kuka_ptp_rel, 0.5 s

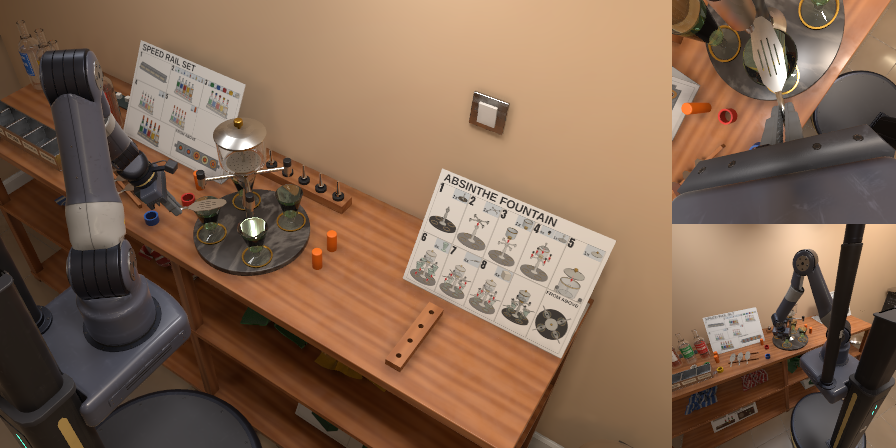R joints -42 35 112 -43 38 -60, 384 169 128, 32 -28 -90, -66 -75 0, 7. Torso joints 539. Base. Camera -373 -870 1290, 58 41 -71, 58 -82 0

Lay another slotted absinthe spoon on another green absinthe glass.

PTP_REL {A1 -0.16, A2 0.16, A3 -0.08, A4 -0.21, A5 0.12, A6 0.33}
GRIP(29.7)
